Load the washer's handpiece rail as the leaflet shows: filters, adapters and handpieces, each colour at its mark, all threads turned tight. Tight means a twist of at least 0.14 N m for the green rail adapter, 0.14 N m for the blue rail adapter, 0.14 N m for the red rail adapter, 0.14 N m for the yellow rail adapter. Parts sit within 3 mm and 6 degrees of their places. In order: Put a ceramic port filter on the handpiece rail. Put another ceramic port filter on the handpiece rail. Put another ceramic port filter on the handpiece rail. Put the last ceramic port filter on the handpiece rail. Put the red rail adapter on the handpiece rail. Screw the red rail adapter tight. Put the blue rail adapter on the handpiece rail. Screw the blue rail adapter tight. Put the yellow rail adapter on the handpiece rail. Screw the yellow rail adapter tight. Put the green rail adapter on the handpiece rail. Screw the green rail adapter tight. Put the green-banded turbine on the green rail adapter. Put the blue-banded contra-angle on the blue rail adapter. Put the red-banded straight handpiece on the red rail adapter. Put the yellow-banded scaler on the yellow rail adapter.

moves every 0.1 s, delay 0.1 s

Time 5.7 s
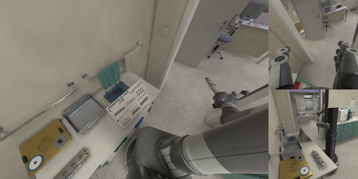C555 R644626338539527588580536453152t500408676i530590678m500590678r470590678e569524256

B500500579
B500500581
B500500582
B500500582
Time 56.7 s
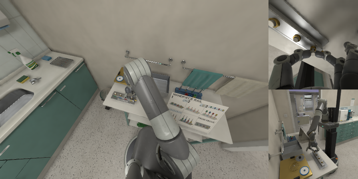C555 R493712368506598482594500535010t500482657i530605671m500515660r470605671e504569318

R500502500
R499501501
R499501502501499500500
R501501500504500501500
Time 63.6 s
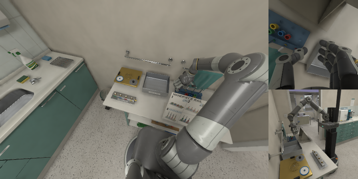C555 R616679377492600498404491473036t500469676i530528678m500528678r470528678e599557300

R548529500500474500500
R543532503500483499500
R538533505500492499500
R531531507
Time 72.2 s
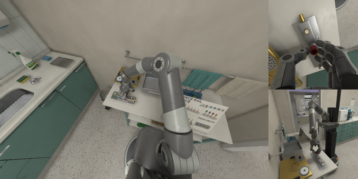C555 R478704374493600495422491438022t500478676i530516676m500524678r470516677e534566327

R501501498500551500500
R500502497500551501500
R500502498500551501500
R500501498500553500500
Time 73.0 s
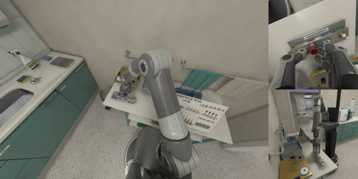C555 R478704373493600507432490573022t500479676i530516676m500524678r470516677e518558316

R499501499500558500500
R498501499500559500500
R499502500500559500500
R499502500500559500500
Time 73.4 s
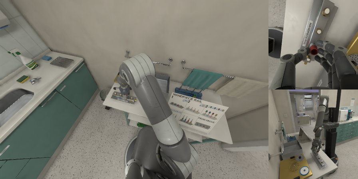C555 R477704372501600510524490597022t500479676i530516676m500525678r470516677e498560306

R499501501500558499500
R499501501499558499500
R499502501500559500500
R499502501500559500500
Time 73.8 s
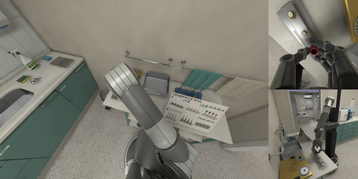C555 R477704373508600504590491543022t500479676i530516676m500524678r470516677e486567301

R500501501500559500500
R500501501500559500500
R501501501500553500500
R500501500500531500500
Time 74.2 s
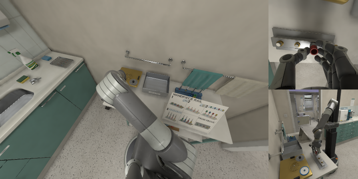C555 R477704374508600497590491458022t500479676i530516676m500524678r470516677e478574299

R500501499500511500500
hold
hold
R501497499t500504499m500493498
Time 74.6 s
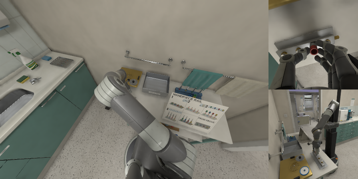C555 R477704374508600495581491442022t500479676i530516676m500524678r470516677e478575298

R501492498499496500500t500501500m500498500
R501490498500475500500t500499500i500501500m500501500r500501500
R501489498500453500500t500499499i500503500m500503500r500503500
R501493498500444500500t500498499i500504500m500504500r500504500
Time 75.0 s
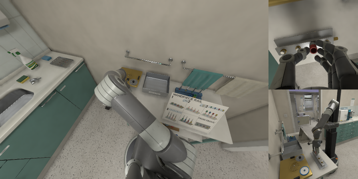C555 R477701373509600497593491466025t500476677i530516677m500525678r470517677e481570298

R501497499500443500500m500502500
R500500499500442500500t500497500i500504501m500498500r500504501
R500500499500442500500i500504501r500504501
R501499499500442500500i500504501
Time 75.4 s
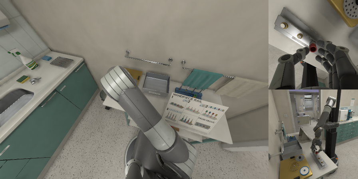C555 R477700373508600504591491541029t500475676i530520677m500527678r470520677e488564300

R502499499500442500500r500503501
R502500499500443500500
R501500499500443500500
R501500500500443500500
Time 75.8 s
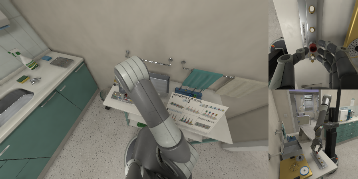C555 R478700373503600509525490596028t500474676i530523678m500525678r470524678e500557305

R501499500500445500500
R502500500499446500500
R501500501499445500500
R501500502499446501500
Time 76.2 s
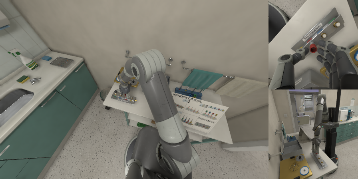C555 R478700373495600508435491576028t500473676i530524678m500525678r470524678e518556314

R501500501500447501500
R502500501500447500500
R501500501500448500500
R500500502499448500500e519512514
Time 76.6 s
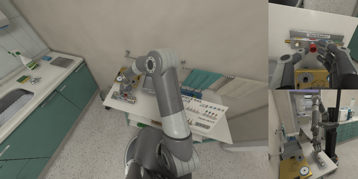C555 R478700373491600501400491504028t500473676i530524678m500525678r470524678e530560322

R500500502499448500500
R500501501500447500500
R500503501500447500500
R499504500500448500500
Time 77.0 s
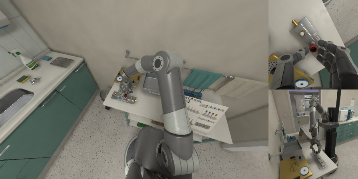C555 R478700373493600494422491438028t500473676i530524678m500525678r470524678e535564326

R498505500500448500500
R498506500500449500500
R499505500500466500500
R500502500500487500500
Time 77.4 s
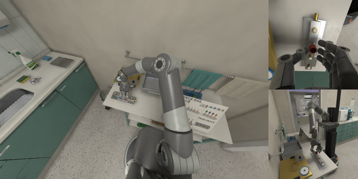C555 R478703373499600490496490401028t500473676i530524678m500525678r470524678e537572331

hold
hold
R500502500t500502500i500499500m500497500r500498500
R500503501t500505500i500496501m500495500r500495500
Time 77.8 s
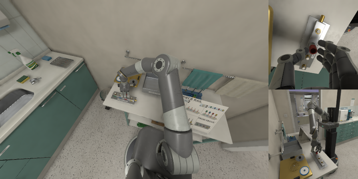C555 R478703374500600491501491400028t500473676i530524678m500524678r470524678e537572331

Rm500495500
Rt500499500i500496500m500500499r500495500
R500500500500502500500t500502499i500500499m500497499r500500499
R500501500500507500500t500505498i500499499m500495498r500499499
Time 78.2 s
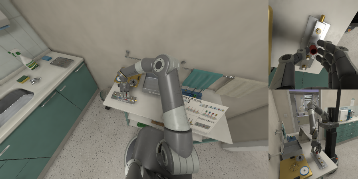C555 R478703374500600490501490400025t500476676i530520678m500524679r470520678e537573331

R501500500500525500500t500509497i500498499m500494498r500498499
R501500499500544500500m500494498
R502500499500551500500m500493498
R502499498500551500500
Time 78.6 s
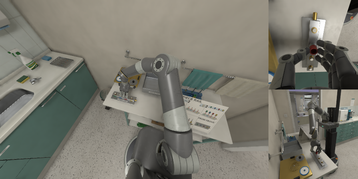C555 R478704374496600492455491411023t500477675i530518677m500523678r470518677e536569329

R501500498500550500500
R501500498500551500500m500492498
R501499498500551500500
R500500497500552500500
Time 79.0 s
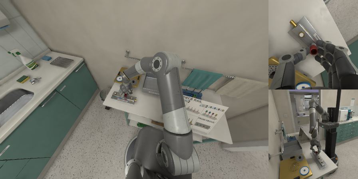C555 R478704373491600497406491468023t500478675i530518677m500524678r470517677e531564325

R500500497500552500500i500499500r500499500
R500500497500552500500e472488482
R499500498500553500500
R498499498500554500500
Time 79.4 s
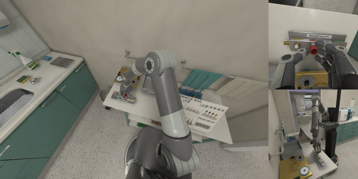C555 R478704373491600504411490545022t500478675i530517677m500524678r470516677e520559318

R498500498500555500500
R498500498500556500500
R498500499500557500500
R498500499500558499500
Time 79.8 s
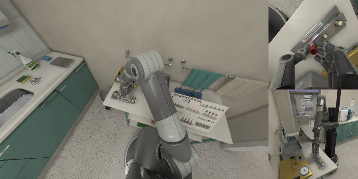C555 R478704372496600509465490593023t500478675i530517677m500524678r470516677e510557312

R498500500500558499500
R498500500500558500500
R498500500500558500500
R499500501500558500500
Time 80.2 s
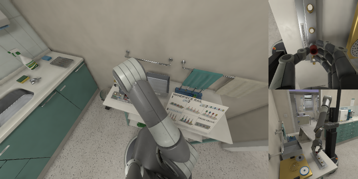C555 R477704373505600508560491579023t500478675i530517677m500524678r470516677e491563303

R499500501500558500500
R500500501500557500500
R500500501500557500500
R500500501500558500500
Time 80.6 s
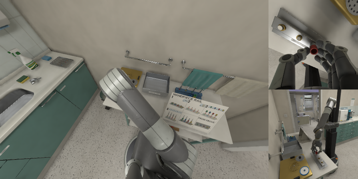C555 R477704373509600501600491504022t500478675i530517677m500524678r470516677e481570299

R501500501500555500500
R501500501500535500500
R501500500500513500500
hold
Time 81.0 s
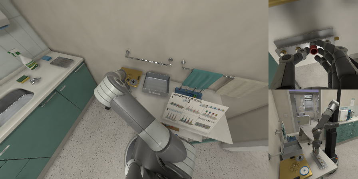C555 R477704374508600495581491442022t500478675i530517677m500524678r470516677e477575298

hold
R501496499t500505499m500492498
R501493499500495500500t500502500m500497500
R501491499500475500500t500500499i500501500m500501500r500501500
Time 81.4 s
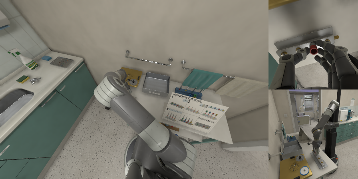C555 R477703373508600495582491443023t500477676i530517677m500523679r470516677e478574298

R501490498500454500500t500499499i500502500m500503500r500502500
R501493498500444500500t500498499i500503500r500503500
R500498498500442500500t500498500m500502500
R500500499500442500500i500505501m500499500r500505501
